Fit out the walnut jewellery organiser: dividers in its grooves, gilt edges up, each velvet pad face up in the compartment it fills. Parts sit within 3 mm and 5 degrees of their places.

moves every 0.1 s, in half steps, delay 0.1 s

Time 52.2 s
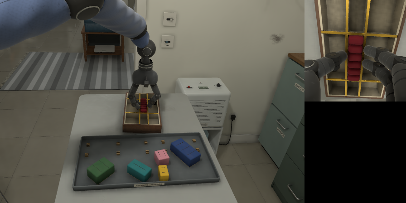C532 R495653491499600500400499497032t500472676i515526677m485526678e454521397

Rt500499500
hold
hold
R496484501i500501501
R497466499t500495500i500505501m500504500
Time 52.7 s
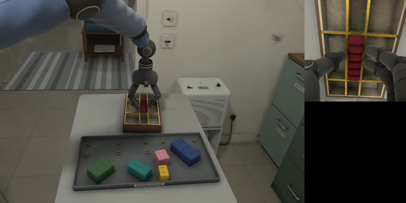C532 R495653491499600500400499497036t500470676i515528677m485529678e455521397

R498442486500502500500t500487500i500513500m500513500
R496428468500506500500t500480500i500520500m500520500e493458466
R495444432500514500500t500479500i500521500m500521500e504460434
R497470400500522500500t500486500e516476406
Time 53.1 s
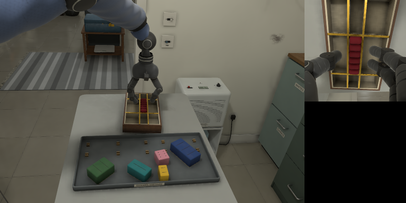C532 R495642488500600500400500499060t500458677i515540678m485540678e453513392

R499490382501524502500e523490389
R496498379499526503500e520498388
R494500380498526501500e514500390
R495498382498526501500e509500392
